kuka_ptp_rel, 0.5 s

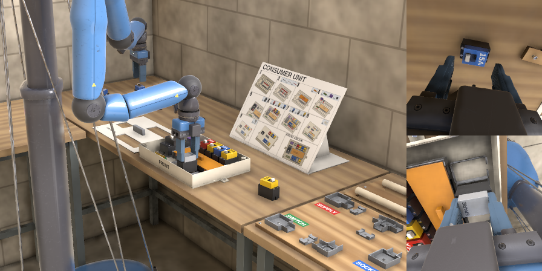R joints -21 -12 111 -1 -102 80, 334 -121 68, -3 -2 -100, -86 -50 4, 43. L joints 78 29 64 0 -93 -57, 188 732 97, 0 0 -100, 37 -93 0, 62. Torso joints 775. Base. Camera 196 -2025 850, 9 93 -35, 100 -10 0

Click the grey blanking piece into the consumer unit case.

R: PTP_REL {A1 0.48, A2 -1.36, A3 -2.03, A4 0.37, A5 5.39, A6 -0.41}
R: GRIP(32.7)
L: PTP_REL {A1 -0.20, A2 0.07, A3 -0.15, A4 -0.11, A5 0.06, A6 0.20}
